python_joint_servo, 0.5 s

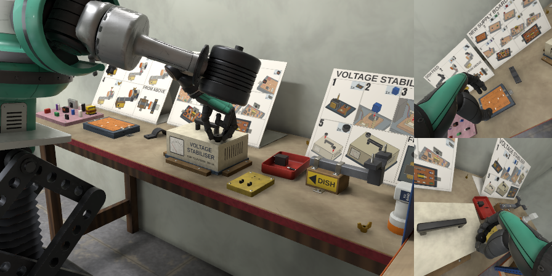R joints 66 59 -77 124 33 -96 107, 462 -235 829, 2 2 -100, 72 -70 0, 18, tips 15 28 124, 23 60 125, 6 62 125, -10 43 56, -22 42 51. L joints 83 81 -73 135 59 -72 57, 449 244 952, -1 0 -100, -100 1 1, 43, tips 15 -18 124, 24 -76 126, 6 -76 125, -10 -40 66, -22 -39 60. Torso joints 225. Base. Camera -419 -915 1192, 73 60 -32, 64 -77 1
right.servo_j([1.151, 1.036, -1.339, 2.166, 0.571, -1.683, 1.870])
right.gripper.move(0.018)
right.move_thumb(0.015, 0.028, 0.124)
right.move_index(0.023, 0.060, 0.125)
right.move_middle(0.006, 0.062, 0.125)
right.move_ring(-0.010, 0.043, 0.056)
right.move_little(-0.022, 0.042, 0.051)
left.servo_j([1.448, 1.412, -1.270, 2.350, 1.038, -1.250, 0.998])
left.gripper.move(0.043)
left.move_thumb(0.015, -0.018, 0.124)
left.move_index(0.024, -0.076, 0.126)
left.move_middle(0.006, -0.076, 0.125)
left.move_ring(-0.010, -0.040, 0.066)
left.move_little(-0.022, -0.039, 0.060)
torso.move(0.225)
base.move(0.000, 0.000, 0.000)

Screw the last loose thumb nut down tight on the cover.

right.servo_j([1.146, 1.166, -1.354, 2.234, 0.549, -1.426, 1.586])
right.gripper.move(0.022)
right.move_thumb(0.015, 0.025, 0.124)
right.move_index(0.024, 0.062, 0.125)
right.move_middle(0.006, 0.064, 0.126)
right.move_little(-0.021, 0.041, 0.051)
left.servo_j([1.448, 1.413, -1.269, 2.351, 1.038, -1.250, 0.999])
left.move_thumb(0.015, -0.019, 0.125)
left.move_ring(-0.010, -0.039, 0.066)
left.move_little(-0.021, -0.039, 0.059)
